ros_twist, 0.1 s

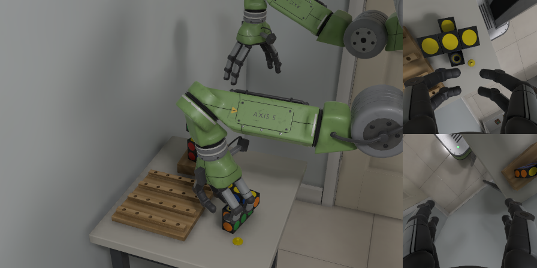R 460 -260 966, 0 0 -100, 65 76 0, 126, tips 18 -74 147, 18 74 147, -18 74 147, -18 -74 147. L 383 215 864, -18 -6 -98, -87 48 13, 30, tips 18 23 130, 18 -23 130, -18 -23 131, -18 23 131. Base. Camera 156 949 1518, 31 -80 -52, -94 -35 -2

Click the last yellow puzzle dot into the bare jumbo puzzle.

right_twist: {linear: {x: 0.000, y: 0.000, z: 0.000}, angular: {x: 0.00, y: 0.00, z: 0.00}}
right_gripper: {position: 0.126}
right_thumb: {thumb_x: 0.000, thumb_y: 0.000, thumb_z: 0.000}
right_index: {index_x: 0.000, index_y: 0.000, index_z: 0.000}
right_middle: {middle_x: 0.000, middle_y: 0.000, middle_z: 0.000}
right_ring: {ring_x: 0.000, ring_y: 0.000, ring_z: 0.000}
left_twist: {linear: {x: -0.044, y: -0.002, z: 0.017}, angular: {x: -0.15, y: -0.18, z: -1.36}}
left_gripper: {position: 0.030}
left_thumb: {thumb_x: 0.000, thumb_y: 0.000, thumb_z: 0.000}
left_index: {index_x: 0.000, index_y: 0.000, index_z: 0.000}
left_middle: {middle_x: 0.000, middle_y: 0.000, middle_z: 0.000}
left_ring: {ring_x: 0.000, ring_y: 0.000, ring_z: 0.000}
cmd_vel: {linear: {x: 0.000, y: 0.000}, angular: {z: 0.00}}
